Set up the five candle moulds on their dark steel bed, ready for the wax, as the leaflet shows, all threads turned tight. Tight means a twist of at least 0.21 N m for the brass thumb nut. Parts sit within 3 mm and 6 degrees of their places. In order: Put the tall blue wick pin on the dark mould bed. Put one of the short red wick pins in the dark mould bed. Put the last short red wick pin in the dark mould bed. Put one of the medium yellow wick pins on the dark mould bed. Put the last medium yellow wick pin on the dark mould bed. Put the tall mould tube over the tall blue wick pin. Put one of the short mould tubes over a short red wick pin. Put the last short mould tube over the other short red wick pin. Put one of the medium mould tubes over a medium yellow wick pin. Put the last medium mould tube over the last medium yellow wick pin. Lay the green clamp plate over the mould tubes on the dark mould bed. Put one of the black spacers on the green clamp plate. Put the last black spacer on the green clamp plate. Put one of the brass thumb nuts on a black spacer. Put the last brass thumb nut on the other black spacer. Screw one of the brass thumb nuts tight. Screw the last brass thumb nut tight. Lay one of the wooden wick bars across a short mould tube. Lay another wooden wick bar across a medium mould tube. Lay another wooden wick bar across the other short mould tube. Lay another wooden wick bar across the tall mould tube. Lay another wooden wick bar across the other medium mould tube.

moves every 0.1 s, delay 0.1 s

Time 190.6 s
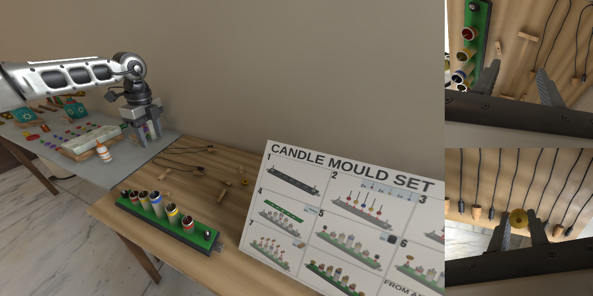C535 R681589217501600500600499507027e619531179 L447571357499600500537500593057e400517303

R453474523499483500500 L559520497500508500500
R446486526500480501500 L559520497500508500496
R442494528500479501500e492500488 L559520497500508499500
R441499529500479501500e496502494 L558520497500507499500
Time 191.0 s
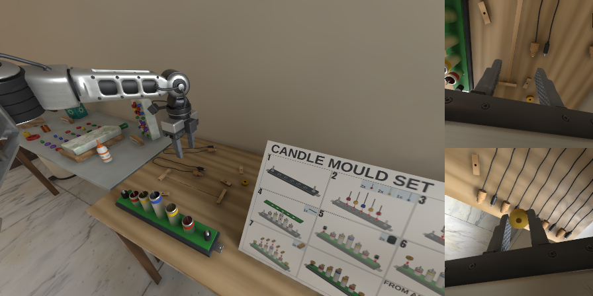C535 R662577226501600500595499531027e614528172 L473580356499600500549501587053e415518313

R440500529500478501500e499503498 L558520497500507500500
R440500529500478502500 L558520497501508500496
R440500530500478502500 L558520496501508499500
R439500530500478502500 L556521497500508499500
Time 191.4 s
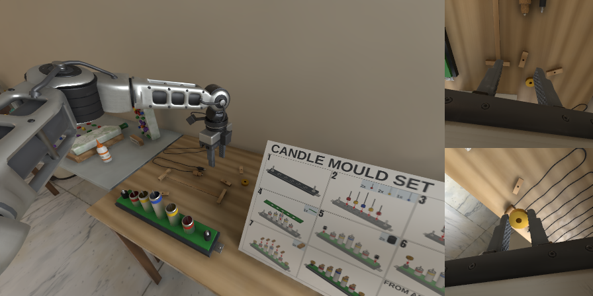C535 R636576238501600500580499559027e614529170 L499589354499600500558501581049e437521321

R439500529500478501500 L549525498500507500500
R439500529500478501500 L538528498501505500500
R439499529500478502500 L520525499
R439499529500478502500 L506519500500501499497
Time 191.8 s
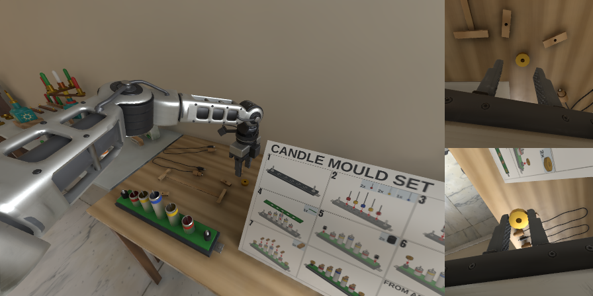C535 R610576251502600500557499582027e620531181 L520600352499600500566501575049e457529322

R439500529500478501500 L500510501500500499497
R440500529500478501500e512510574
R441499528500478501500e503507579
R441498528500478501500e493505582
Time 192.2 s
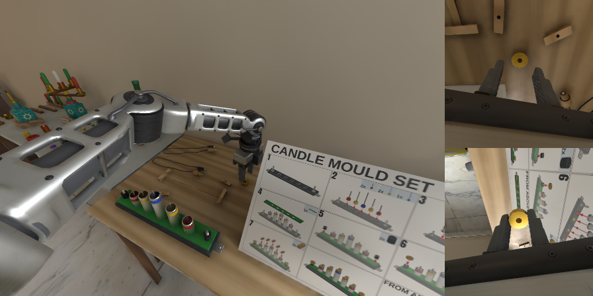C535 R584575264501600500526500596027e627535209 L522605352500600500567500574046e459532322

R441499528500479501500e482503582
R441499529500479501500e474496577 Le502496500
R441498529500478501500e466490571
R441498528500478501500e458491564
